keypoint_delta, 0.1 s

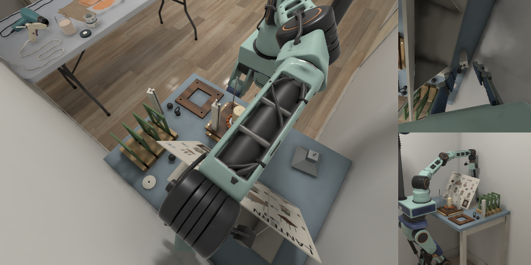R -39 500 23, -10 99 1, -7 0 -100, 50. Base. Camera 698, -5 88 47, 100 6 0

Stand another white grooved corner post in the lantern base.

R500527500 B500500500
